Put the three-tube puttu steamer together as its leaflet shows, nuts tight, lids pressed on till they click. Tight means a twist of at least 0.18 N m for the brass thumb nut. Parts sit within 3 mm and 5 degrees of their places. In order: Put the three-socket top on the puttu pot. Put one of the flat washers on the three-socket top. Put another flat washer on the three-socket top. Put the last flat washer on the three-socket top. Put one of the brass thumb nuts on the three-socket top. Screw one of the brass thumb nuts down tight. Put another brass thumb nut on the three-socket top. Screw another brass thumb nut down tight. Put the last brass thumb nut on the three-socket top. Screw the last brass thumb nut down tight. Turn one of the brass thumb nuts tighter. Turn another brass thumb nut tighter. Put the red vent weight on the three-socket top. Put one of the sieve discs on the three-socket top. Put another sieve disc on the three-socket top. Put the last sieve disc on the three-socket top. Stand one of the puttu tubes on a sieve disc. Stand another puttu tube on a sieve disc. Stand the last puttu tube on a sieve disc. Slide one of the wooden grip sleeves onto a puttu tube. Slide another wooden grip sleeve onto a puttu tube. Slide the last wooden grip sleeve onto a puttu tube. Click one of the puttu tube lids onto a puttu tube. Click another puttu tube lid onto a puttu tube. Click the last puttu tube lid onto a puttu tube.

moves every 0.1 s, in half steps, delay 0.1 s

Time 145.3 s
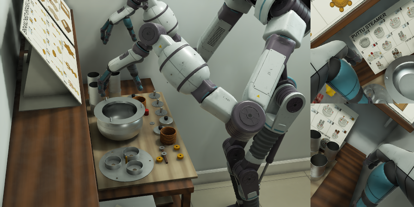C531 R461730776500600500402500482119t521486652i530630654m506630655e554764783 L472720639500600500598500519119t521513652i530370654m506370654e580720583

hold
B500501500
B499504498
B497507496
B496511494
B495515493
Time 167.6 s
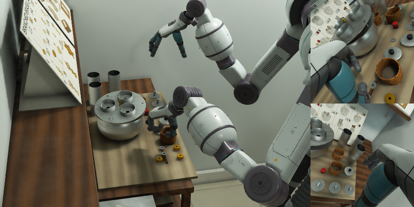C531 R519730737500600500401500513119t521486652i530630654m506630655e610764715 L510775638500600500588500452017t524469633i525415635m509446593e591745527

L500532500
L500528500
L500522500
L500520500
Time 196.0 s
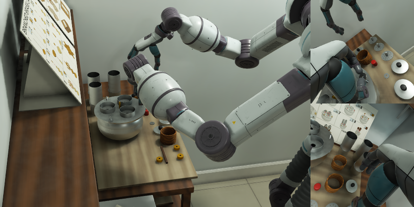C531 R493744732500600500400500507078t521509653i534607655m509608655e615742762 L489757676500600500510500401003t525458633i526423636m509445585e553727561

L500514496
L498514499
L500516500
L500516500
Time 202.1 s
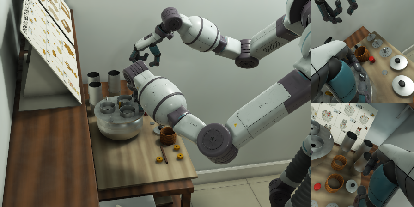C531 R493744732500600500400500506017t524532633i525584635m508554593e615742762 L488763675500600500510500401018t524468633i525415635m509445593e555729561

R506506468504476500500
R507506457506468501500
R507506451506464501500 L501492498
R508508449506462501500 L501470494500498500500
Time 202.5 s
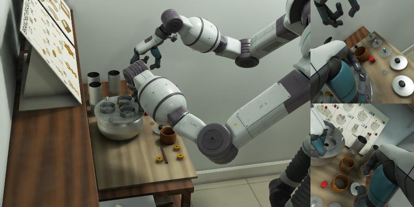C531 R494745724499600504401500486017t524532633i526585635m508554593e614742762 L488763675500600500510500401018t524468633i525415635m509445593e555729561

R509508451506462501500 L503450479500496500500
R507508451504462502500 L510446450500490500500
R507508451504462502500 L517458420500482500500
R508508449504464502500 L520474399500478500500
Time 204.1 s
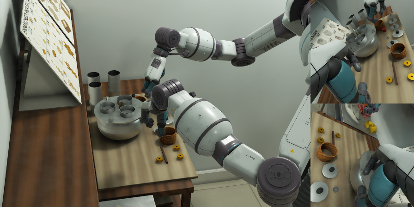C531 R499757687479597509464501407017t524532633i525585635m508554593e608740760 L503745600499600501559501419018t524468633i525415635m509445593e592714496

R503552499499466506500 L515490419499486497500
R501562503500472504500 L512496440501488498500
R500568500501480503500 L507496461500492500500
R500570500 L502498481
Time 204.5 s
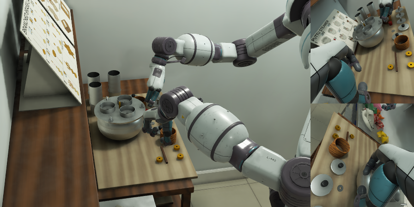C531 R499769687474597505484500401017t524532633i525585635m508554593e610741760 L506744587500600501566501424018t524468633i525415635m509445593e601707487

R500564500 L501500494
R499558502
R500550500
R500542500
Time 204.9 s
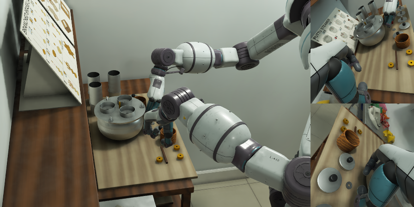C531 R499781687474597504485500401017t524532633i525585635m508554593e612744758 L506744586500600500566500425018t524468633i525415635m509445593e602706486

R500532500
R500522500500500500500
R502514501
hold
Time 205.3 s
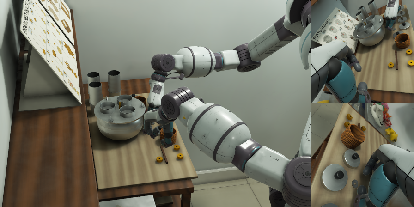C531 R499786687474597504485500401017t524532633i525585635m508554593e613745757 L506744586500600500566500425018t524468633i525415635m509445593e601706486

R500502500
hold
hold
R498514499
R497526501498500499500
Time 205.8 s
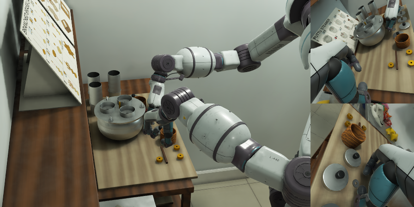C531 R499787687474597504485500401017t524532633i525585635m508554593e613746757 L506744586500600500566500425018t524468633i525415635m509445593e601706486

R497532501
R497526501
R500516500
hold
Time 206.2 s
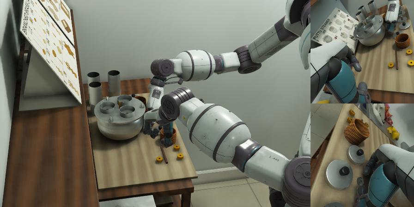C531 R498792687475597503485500401017t524532633i526584635m508554593e614747756 L506744586500600500566500425018t524468633i525415635m509445593e601706486

hold
Rt500503500i500497501
Rt500505500i501496501
Ri501495500
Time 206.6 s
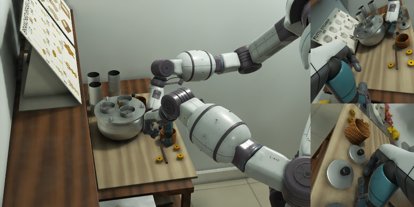C531 R499792687475597503485499401014t524534633i526583635m508554593e614747756 L506744586500600500566500425018t524468633i525415635m509445593e602706486

Ri501495500
Ri500495500
Rt500501500i500496501
Rt500502500i500496501
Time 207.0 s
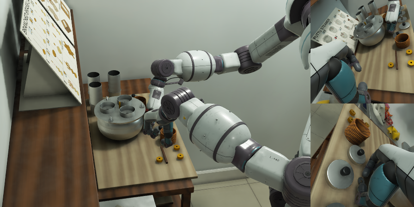C531 R499792687475597503485499401008t524537633i526577635m508554593e614747756 L506744586500600500566500425018t524468633i525415635m509445593e602706486

Rt500503500i501496501
Rt500504500i501495500
Rt500504500i501495500
Rt500500499i500499499
Rt500503498i500497498m500500497
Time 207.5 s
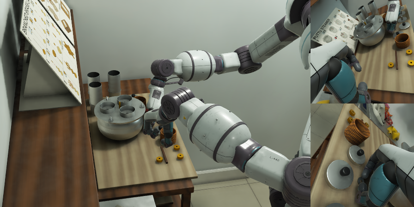C531 R499792687475597503485499401004t524539634i527574636m508554593e614747756 L506744586500600500566500425018t524468633i525415635m509445593e602706486

R499496502m500499496
R499480502t500504498i500496499m500500496
R499458502m500500496
R500440500m500500496
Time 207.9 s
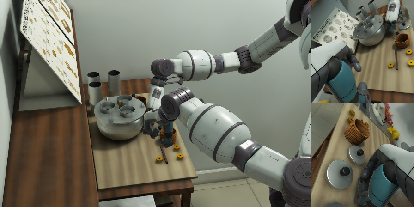C531 R499790687475597504485500401004t524539633i527574636m508554588e614746757 L506744586500600500566500425018t524468633i525415635m509445593e601706486

R500424500i501496498m500500496
R498408499
R488398501500504500500m500501497
R478398501500514500500e464478501
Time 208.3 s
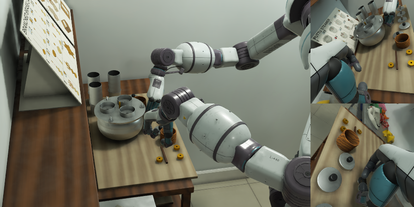C531 R498773687474597504484500401005t524539633i527574636m508554584e610741760 L506744586500600500566500425018t524468633i525415635m509445593e601706486

R457406502501522498500e455480488
R436420501501528498500t501504499m500501498
R412436504500530500500 L498498499
R399462504500530500500
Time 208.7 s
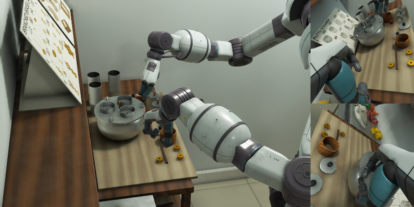C531 R489755688476597508469500405005t524539633i527574636m508555581e599736756 L506743586500600500566500425018t524468633i525415635m509445593e601706486

R391482507500530500500
R389492507502530501500
R394500506501530503500
R399504504501528503500
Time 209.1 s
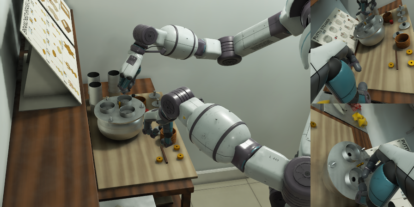C531 R467751690479597512450500413005t524539634i527574636m508556580e585732747 L506744586500600500566500425018t524468633i525415635m509445593e601706487

R414514505501522503500
R432522504503516503500
R456530504503510503500
R477528503
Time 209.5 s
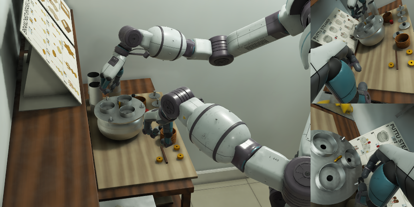C531 R451754691481597516438500421005t524539634i527574636m508556580e577728739 L506744586500600500566500425018t524468633i525415635m509445593e601706487

R493522501
hold
hold
hold
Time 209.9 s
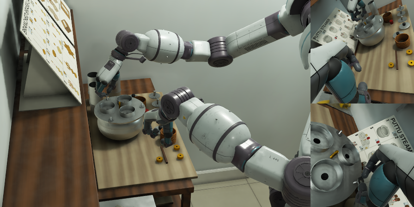C531 R449757691480597516437500422005t524539634i527574636m508556580e577729738 L506744586500600500566500425018t524468633i525415635m509445593e601706486

hold
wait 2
R501506498
R501512498
R501514498
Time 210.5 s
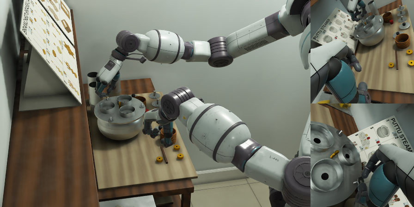C531 R450758691480597516437500422005t524539634i527574636m508556580e578730738 L506744586500600500566500425018t524468633i525415635m509445593e601706486

R500512500
R500514500
R500516500
R500516500
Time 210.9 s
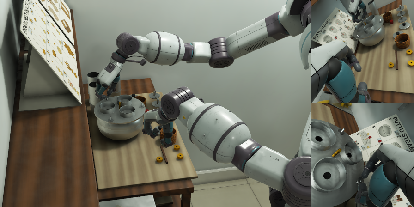C531 R450760691480597516437500422005t524539634i527574636m508556580e578731738 L506744586500600500566500425018t524468633i525415635m509445593e601706486

R500516500
hold
hold
hold
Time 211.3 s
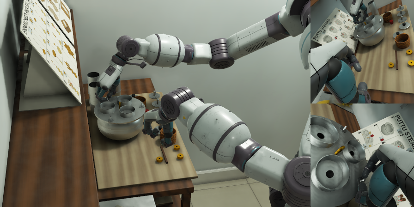C531 R449763691480597516437500422005t524539634i527574636m508556580e579731738 L506744586500600500566500425018t524468633i525415635m509445593e601706486

R500502500t500502499i500498499
Rt500499500i500499500
Ri500501500
Rt500499500
Rt500498500i500502500
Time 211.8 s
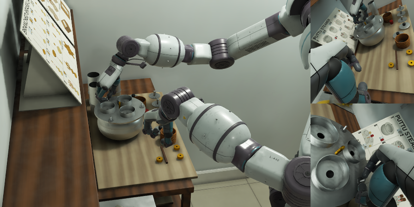C531 R449763691480597516437500422006t524538634i527574635m508556580e579731738 L506744586500600500566500425018t524468633i525415635m509445593e601706486

Ri500503500
Rt500495500i499507500m500500501
Rt500493500i498512500m500499506
Rt500495500i498512500m500500507
Rt500498500i499509500m500500507
